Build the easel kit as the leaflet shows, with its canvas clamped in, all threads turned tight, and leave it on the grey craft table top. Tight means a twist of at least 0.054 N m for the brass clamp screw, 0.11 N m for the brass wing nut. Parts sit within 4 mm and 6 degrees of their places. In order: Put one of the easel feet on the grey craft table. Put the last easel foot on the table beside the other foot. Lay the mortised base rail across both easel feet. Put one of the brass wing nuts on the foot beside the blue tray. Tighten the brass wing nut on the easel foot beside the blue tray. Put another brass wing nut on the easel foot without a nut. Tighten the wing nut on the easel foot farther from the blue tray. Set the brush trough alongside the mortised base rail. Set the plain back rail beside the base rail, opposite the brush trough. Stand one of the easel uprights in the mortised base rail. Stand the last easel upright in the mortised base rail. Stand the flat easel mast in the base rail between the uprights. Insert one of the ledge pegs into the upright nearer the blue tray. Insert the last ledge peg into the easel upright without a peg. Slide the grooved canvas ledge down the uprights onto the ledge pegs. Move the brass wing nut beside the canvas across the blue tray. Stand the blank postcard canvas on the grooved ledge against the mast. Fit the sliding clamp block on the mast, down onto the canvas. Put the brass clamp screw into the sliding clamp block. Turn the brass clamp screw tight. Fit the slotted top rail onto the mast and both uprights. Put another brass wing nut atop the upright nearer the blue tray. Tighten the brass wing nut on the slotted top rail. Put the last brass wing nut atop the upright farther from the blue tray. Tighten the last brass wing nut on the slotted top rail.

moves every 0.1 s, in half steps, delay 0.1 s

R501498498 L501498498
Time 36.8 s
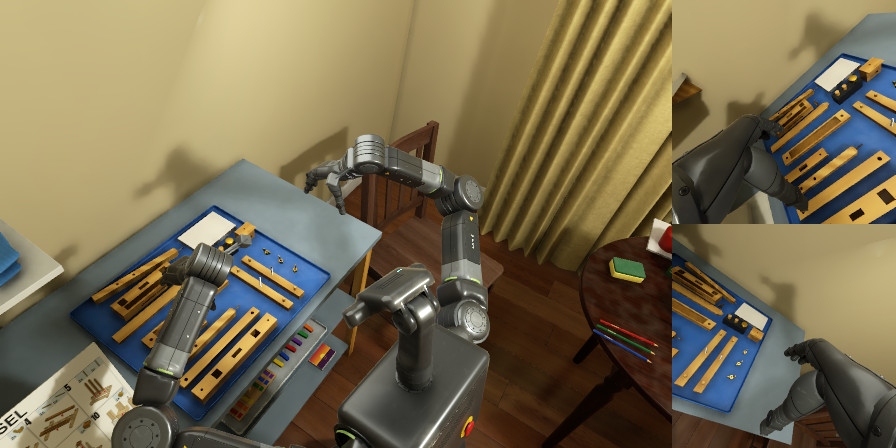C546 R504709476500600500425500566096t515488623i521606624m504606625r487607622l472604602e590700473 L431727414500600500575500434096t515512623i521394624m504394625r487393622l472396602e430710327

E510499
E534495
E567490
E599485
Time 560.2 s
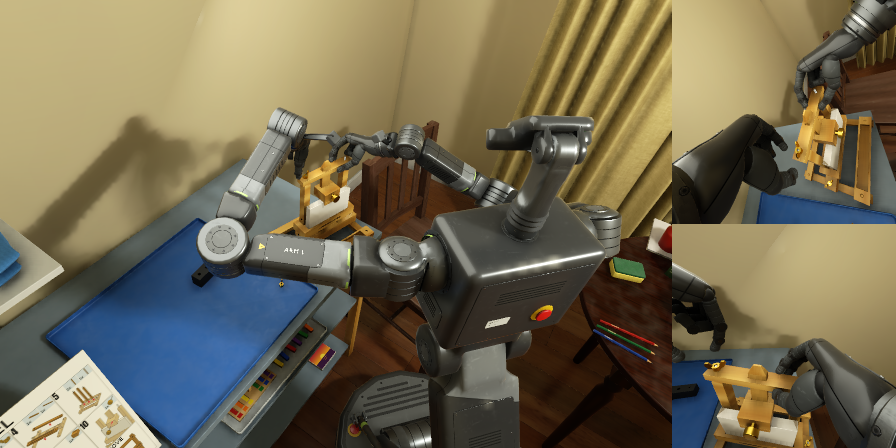C546 R513710513441579485450478584021t515529624i524564625m506565625r490543556l478542551e623714489 L488698492500600499487499401019t515477624i515431625m507456574r491460566l479461560e456673400

L500510502
L500530504
L506536506
L520522509500498500500
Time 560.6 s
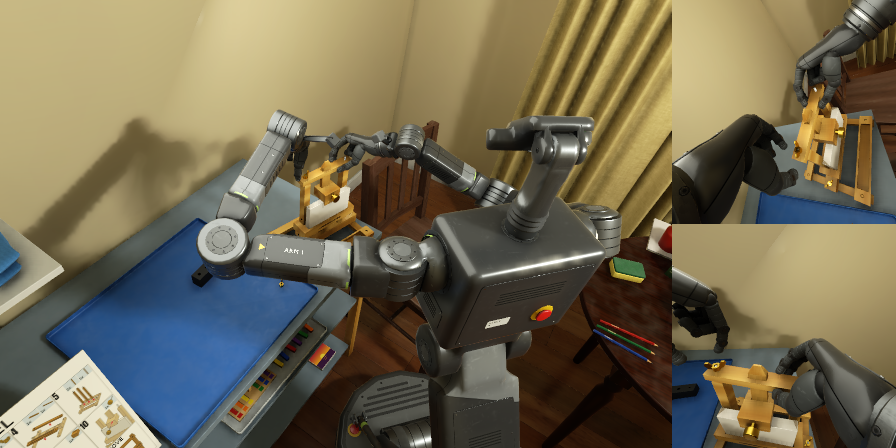C546 R513710513441579485450478584021t515529624i524564625m506565625r490543556l478542551e623714489 L487701493500600499488499401021t515478624i515429625m507456574r490460566l479461560e456673399

L530504508500496500500
L534498500
L531496490500498500500
L525496479500498500500
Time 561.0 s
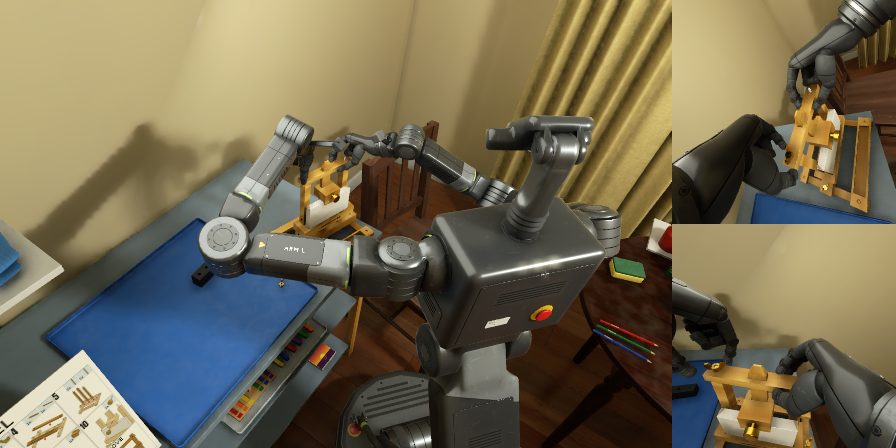C546 R513710513441579485450478584021t514529624i524564625m506565625r490543556l478542551e623714489 L492704494500600499490499401021t515478624i515429625m507456574r490460566l479461560e456674402

L516496473500496500500
L504498468i500501500
L494498470500498500500
L483498475500498500500i500503500
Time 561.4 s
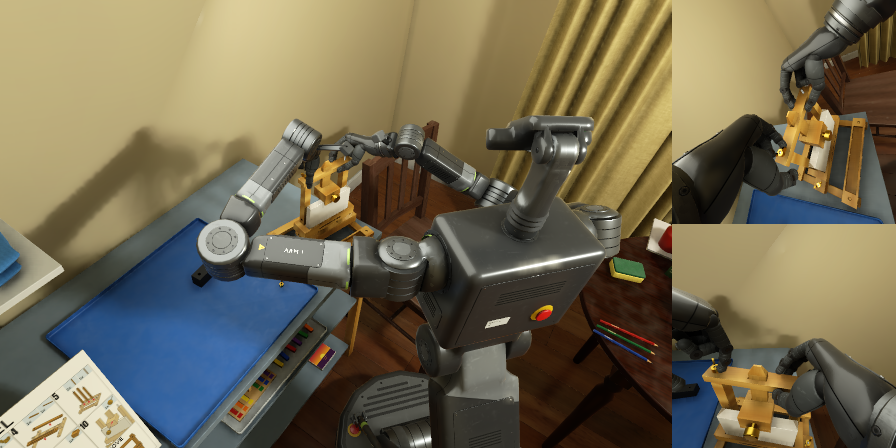C546 R513710513441579485450478584021t514528624i524564625m506565625r490543556l478542551e623714489 L494704489500600499491499400022t515478624i515426625m507456574r490460566l479461560e456674399

Rt501524492i498484495 L477498487500496500500i500504500
R504508502 L472500496
L471500508500496500500i500504499
L477498519
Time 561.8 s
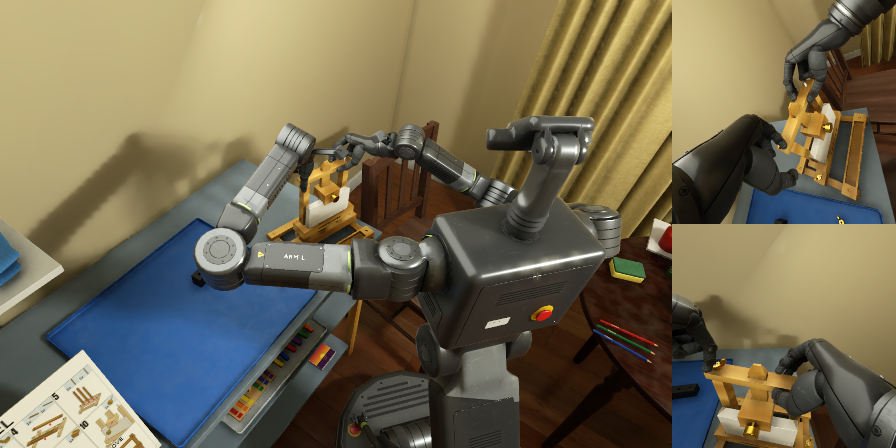C546 R513710513441579485450478584021t515529624i524564625m506565625r490543556l478542551e623714489 L490704486500600500493500400021t515478624i515429626m507456574r490460566l479461560e456674394

L486498527500496500500
L498498530i499498500
L510500529500496502500
L521500523i498495501
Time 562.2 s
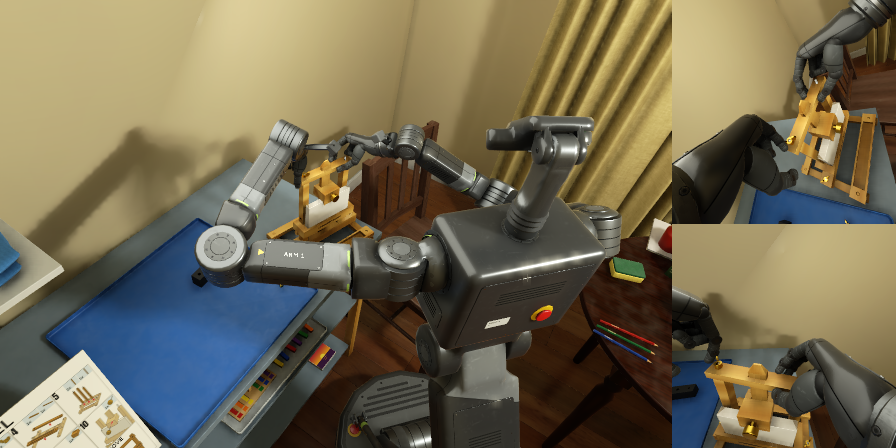C546 R513710514441579486450478584021t516529624i524564625m506565625r490543556l478542551e623715489 L487704491500600499495500400018t515478624i516434624m507456574r490460566l479461560e456674397

L529500516500498500500i499494501
L534498506500498500500i499495501e501494516
L532498494500496500500i500496501
L529496484
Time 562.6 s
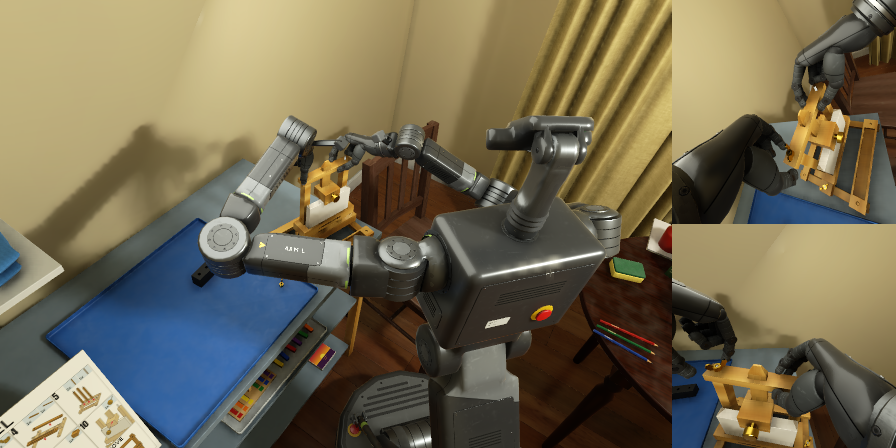C546 R513710513441579485450478584021t515528624i524563625m506565625r490543556l478542551e624715489 L491704494500600499497499400021t515478624i514429625m507456574r490460566l479461560e457674402

L519498475500498500500
L510498470500498500500i501501500
L498498470500496500500i501503499
L490498471
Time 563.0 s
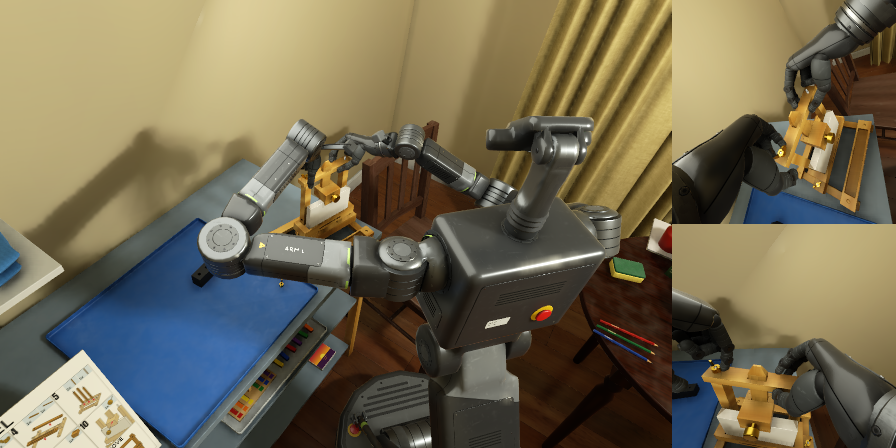C546 R513710513441579485450478584021t515528624i524563625m506565625r490543556l478542551e623715489 L495704490500600500500500400023t515478624i514424626m507456574r490460566l479461560e456674400

L479498481500498500500i500505499
L472498490500496500500i500506499
Ri497484494m499489496 L470498502i499507499
L473498515
